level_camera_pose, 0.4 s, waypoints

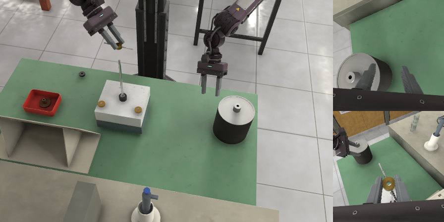R -141 837 920, 61 64 -47, -61 0 -79, 23. L 217 1048 885, 0 81 -58, -83 32 45, 50. Base. Camera 2025, 3 80 60, 100 -4 0
R465709480561564453439500421023 L554762471500581442417532545050 B500500500

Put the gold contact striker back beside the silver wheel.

R465709480561564453439500421000 L575762474500570428401512512050
